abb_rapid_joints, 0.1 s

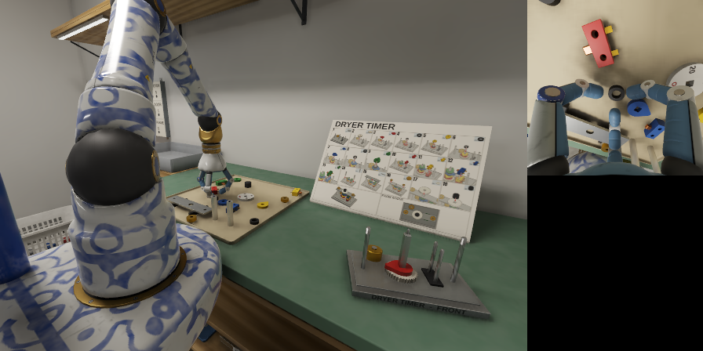R joints -48 34 -23 109 20 41 102, 444 217 21, 0 1 -100, 1 -100 -1, 36, tips 0 -26 133, 22 13 132, -23 13 132. Torso joints 522. Base. Camera -95 -360 320, 79 54 -29, 57 -82 0
MoveAbsJ [-47.6,33.6,-23.2,109.3,20.4,40.9,101.7], vmax, fine, tool0;
g_MoveTo 36.1;
Set_thumb [0.0,-26.3,132.9];
Set_index [22.2,13.0,132.2];
Set_middle [-22.9,12.6,132.3];
Set_torso [521.8];
Set_base [0.0,0.0,0.0];

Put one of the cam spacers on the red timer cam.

MoveAbsJ [-46.9,35.1,-22.3,110.0,21.3,38.8,100.8], vmax, fine, tool0;
g_MoveTo 35.9;
Set_thumb [0.0,-25.5,132.5];
Set_index [22.2,13.1,132.3];
Set_middle [-22.4,12.7,132.4];
Set_base [0.1,-0.1,0.0];
